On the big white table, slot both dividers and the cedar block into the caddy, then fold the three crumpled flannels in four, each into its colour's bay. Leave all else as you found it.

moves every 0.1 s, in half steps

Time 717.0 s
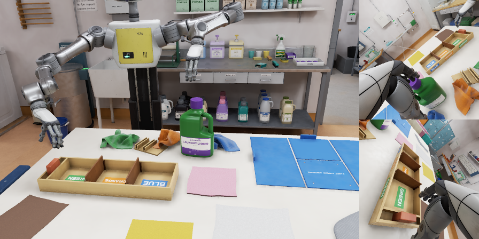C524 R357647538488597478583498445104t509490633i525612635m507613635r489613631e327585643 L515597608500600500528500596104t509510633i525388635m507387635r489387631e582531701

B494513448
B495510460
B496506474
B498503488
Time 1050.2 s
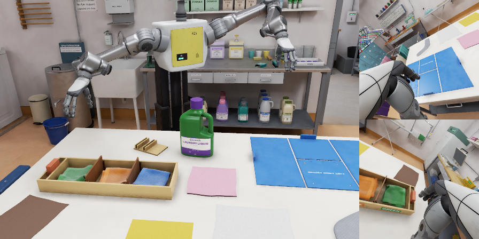C524 R389623567500600500450500414104t509490633i525613635m507613635r488613632e365594668 L639597641500600500477500597104t509510633i524392636m507387636r488387631e649524751

hold
hold
hold
hold
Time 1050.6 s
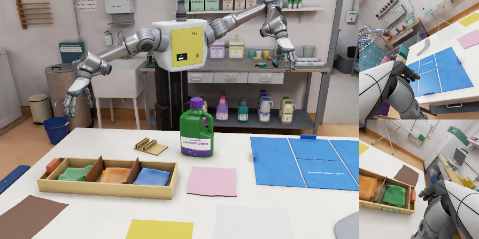C524 R389623567500600500450500414104t509490633i525613635m507613635r488613632e365594668 L639597641500600500477500597104t509510633i524392636m507387636r488387631e649524751

done
